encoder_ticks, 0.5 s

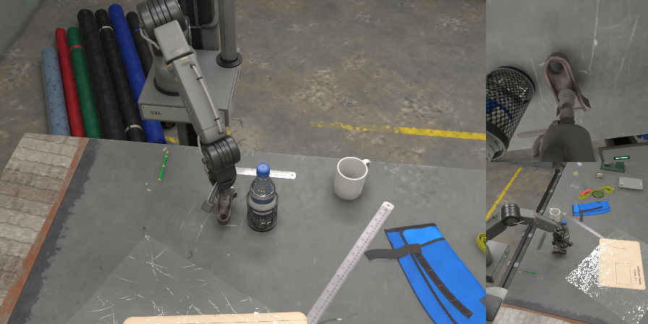R joints -11 41 20 93 -17 49 38, 528 225 44, 0 0 -100, 0 -100 0, 0. Torso joints 493. Base. Camera 1271 387 1104, -64 -9 -76, -13 99 -2
1921,2518,2272,3110,1853,2601,2478,0,493,0,0,2048

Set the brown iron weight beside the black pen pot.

1920,2557,2276,3096,1828,2580,2495,40,493,0,0,2048
